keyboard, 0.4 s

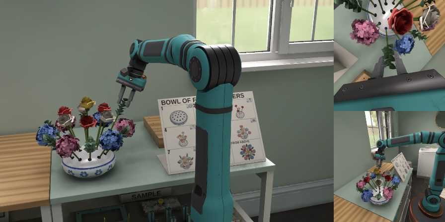R -184 423 1458, -37 93 -6, -91 -35 22, 28. Base. Camera 1423, 0 30 95, 100 1 0

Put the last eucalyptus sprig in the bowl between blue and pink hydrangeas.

> a7 f17 s8 x4
